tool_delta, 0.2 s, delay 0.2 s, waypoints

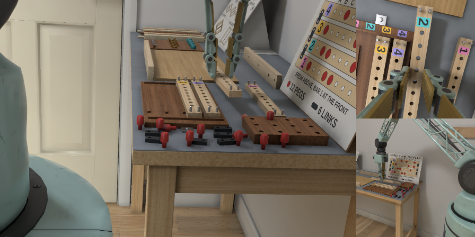R 117 251 1150, 2 100 1, 99 -2 17, 27. Camera 327, 2 32 95, 100 -6 0

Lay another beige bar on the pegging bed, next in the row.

R466428493491498504473
